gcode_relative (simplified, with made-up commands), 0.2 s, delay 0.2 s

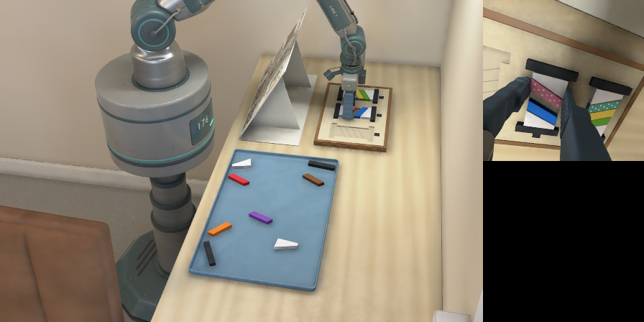R 522 338 813, -1 11 -99, -18 98 11, 55. Base. Camera 958 -1368 1992, -35 70 -63, 91 41 -5

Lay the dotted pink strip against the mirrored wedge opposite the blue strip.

G91 G1 X-0.1 Y0.1 Z-0.7 A0.0 B0.0 C0.0 S61.6
